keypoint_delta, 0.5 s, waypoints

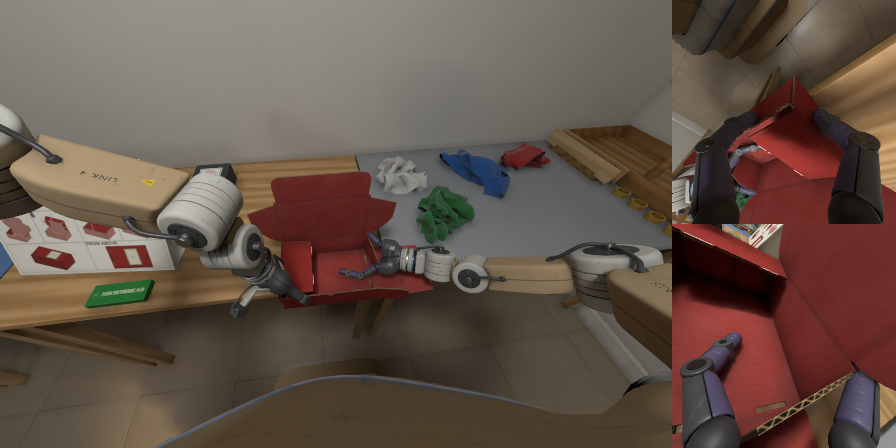R 31 537 340, -92 23 31, 19 -42 89, 100, tips 0 -58 146, 0 58 146. L -108 503 206, 18 98 11, -85 9 52, 67, tips 0 42 146, 0 -41 147. Base. Head -7 51. Camera 1374, 0 77 63, 100 0 0

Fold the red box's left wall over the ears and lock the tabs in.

R498507498501507500502497506t500496499i500497501 L439503534643473444557445511t500480497i500528494 B500500500
